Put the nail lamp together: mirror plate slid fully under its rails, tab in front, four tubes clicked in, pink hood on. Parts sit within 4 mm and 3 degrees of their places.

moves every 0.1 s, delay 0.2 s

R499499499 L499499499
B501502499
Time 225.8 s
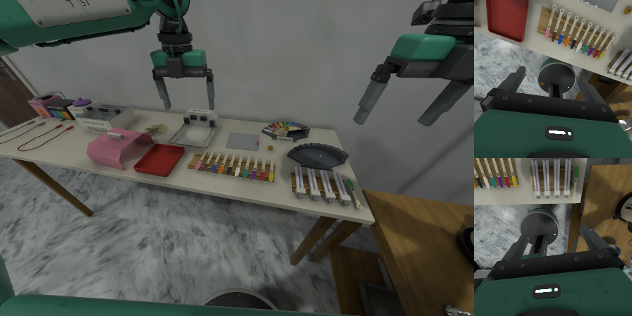C542 R571537312500600499600500494110e638501252 L465546351500600500600500495110e387504303 E503542

B504509498
B509518495
B514526493
B518534491
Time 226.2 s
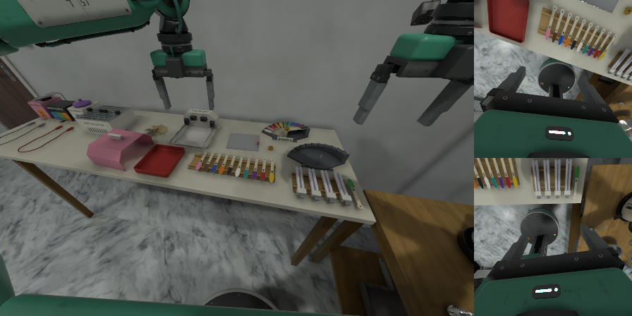C542 R571537313499600499600501494110e638501253 L465546351500600500600500495110e386504303 E503542

B521542489
B525548487
R499499498 B527553486
B529557485
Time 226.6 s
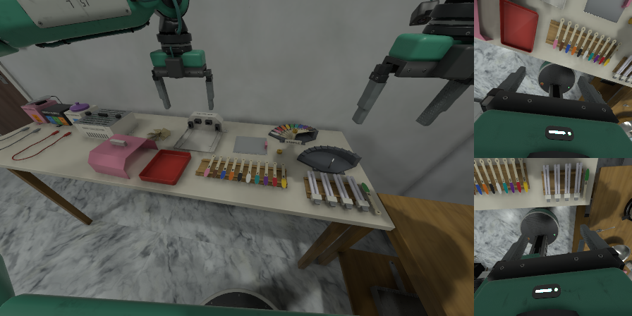C542 R571537313500600499600500494110e640501252 L465546352500600500600500495110e388504302 E503542

B531560484
B532561484
B532561484
B531560484
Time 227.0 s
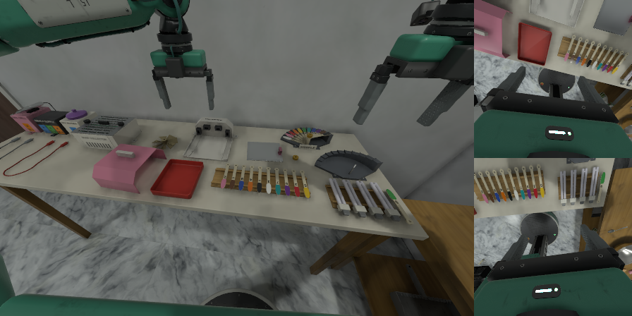C542 R571537313500600499600500494110e641501252 L465546352500600500600500495110e389504301 E503542

B530558484
B528554486
L501499498 B526549487
B522542489
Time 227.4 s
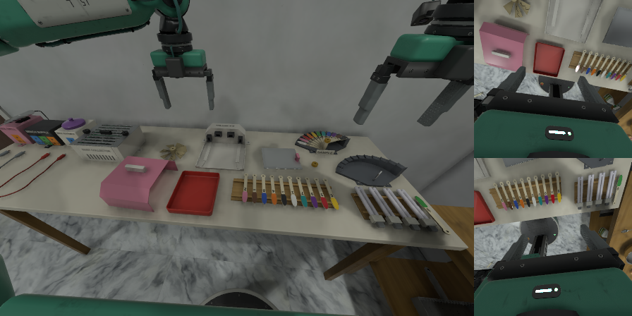C542 R571537312500600499600500494110e641501251 L465546351500600500600499495110e390504301 E503542

B518536490
B514528492
B510520495
B506511497
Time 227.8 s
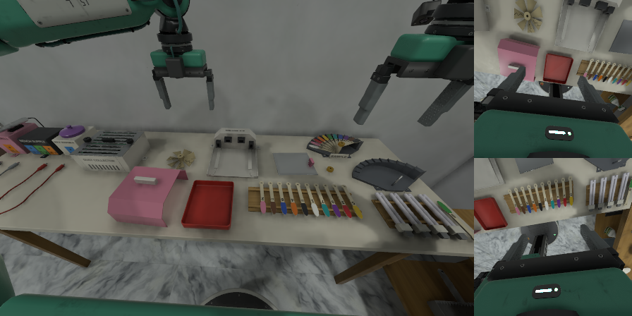C542 R571537312500600499600500494110e640501251 L465546351501600500600499495110e388504302 E503542

hold
hold
hold
hold
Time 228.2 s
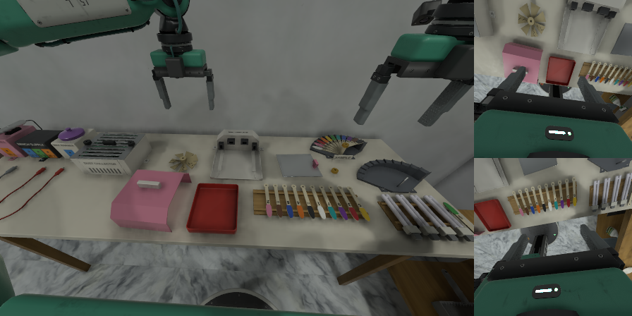C542 R571537312500600499600500494110e639501252 L465546351501600500600499495110e387504303 E503542

hold
E499501
E485507
E463517
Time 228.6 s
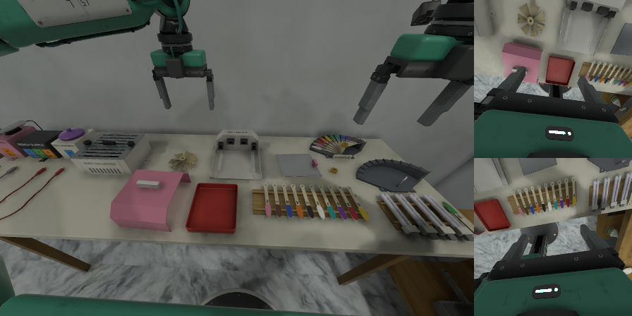C542 R571537312500600499600500494110e638501252 L465546351500600500600500495110e387504303 E503542

E445525
E445526
E462518
hold
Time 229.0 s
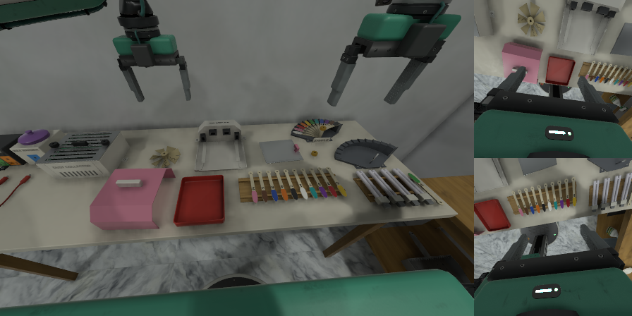C546 R557535324500600499600500510110e633500274 L447544346500600500599500510110e376502287 E494546

hold
hold
hold
hold
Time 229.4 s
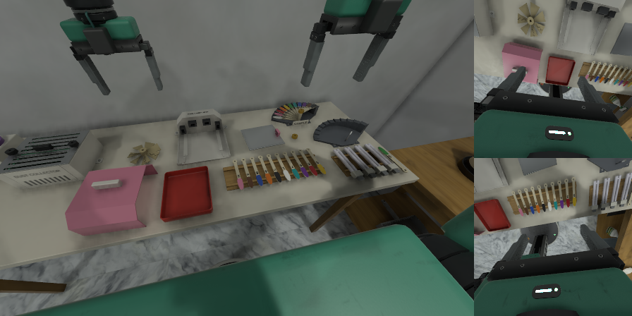C549 R548534330500600499598500519110e627499288 L435543341500600500598500520110e371501275 E488549

hold
R499511508500500500460 L508510496500492500460
R499523518500499500460 L518522493500483500460
R499533527500499500460e496509516 L525532493500477500460
R499537531e495509517 L528536492500473500480
R499540532501499500500e494511519 L530538490500471500500
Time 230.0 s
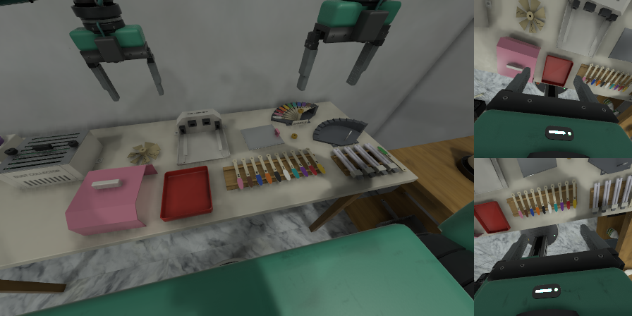C549 R547539334500600499598500520110e627501291 L439548340500600500595500532080e372501277 E488549

R499540532e493512520 L530539489501470500500
R499539532501499500460e492512520 L530539490501471500500
R498539532501499500460e490511521 L530538490500471499500
R498540532501499500472e489514522 L530538490500470499500
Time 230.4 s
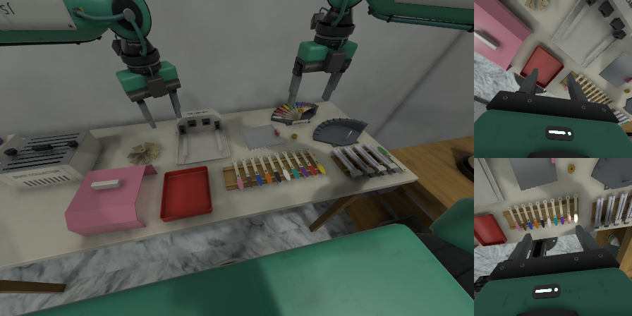C549 R547556348500600499598500521080e625505298 L451565336500600500573500568060e378500281 E488549

R498540532501499500500e491523525 L529538490500470500500e528497517
R498540532e490525525 L529539490500471500500e531497518
R498539532501499501500e487519523 L530538490501471500500
R498539532 L529537490501471500500
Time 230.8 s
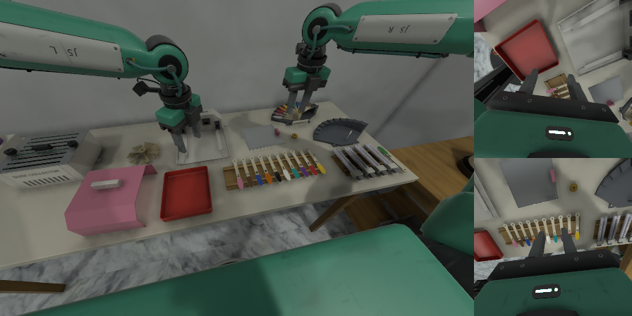C549 R547574362500600499597500523034e621512308 L465581332500600500538500593060e388498288 E488549

R498539532501499500500 L527535490500472499500
R498538531 L523530492500477499500
R497537530501499500500 L518523493501482500500
R497531525e482513518 L510512496501490500500
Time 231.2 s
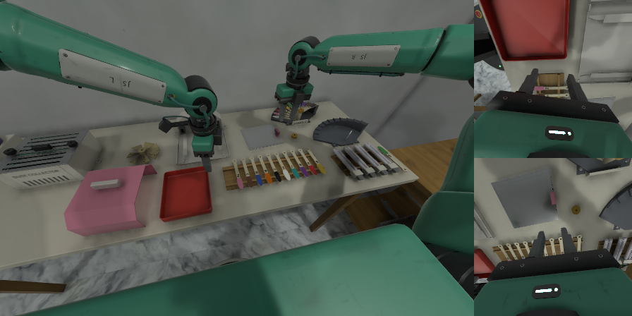C549 R546591376500600499597500524034e615519317 L477598328500600500496500600060e403498295 E488549

R498523519501499500500
R498511510
R499503503
hold
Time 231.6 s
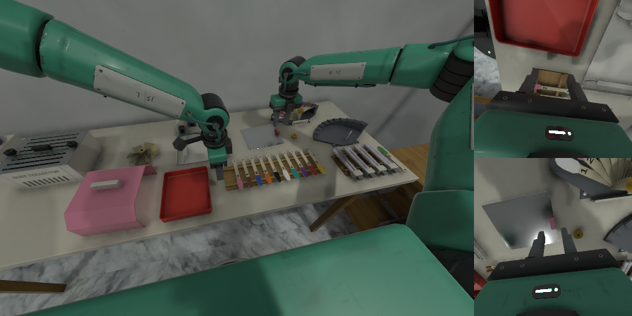C549 R546606387500600500597500525034e609526324 L482605327499600500479500598060e410499298 E488549

hold
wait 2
R499498498 L499499498
R499497497
hold
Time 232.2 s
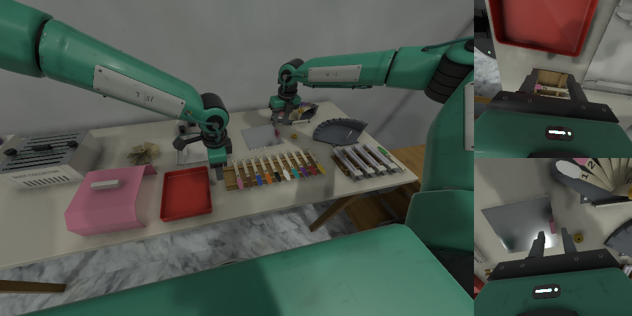C549 R546607388500600500597500525034e608526324 L482605327500600500479500598060e410499298 E488549

L499499499
hold
L499499499
R499505500 L499505498
R499516500e499517506 L499517497500499499500
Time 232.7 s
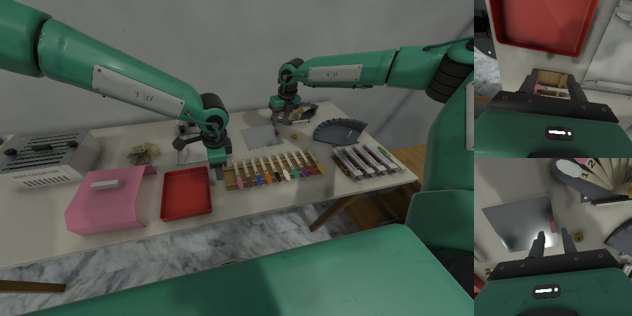C549 R546606388500600500597500525034e609526324 L482604327500600500479500598060e410498298 E488549

R499523500e500523507 L499524498
R499522500 L500522499
R499516500500499500500 L500516499
R499510498 L499512498
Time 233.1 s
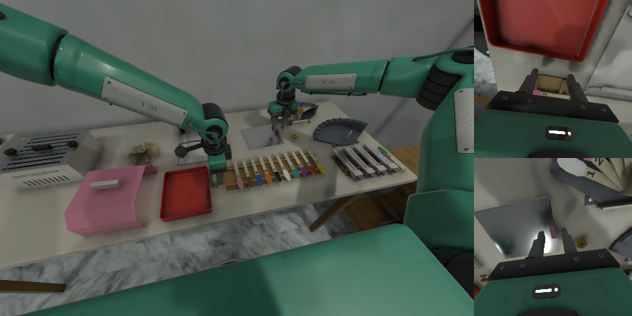C549 R546613388500600500597500525034e609531326 L482612326500600500479500598060e411501300 E488549

R499506498500500500466 L501507499
L505503500
L510500501
L516499503
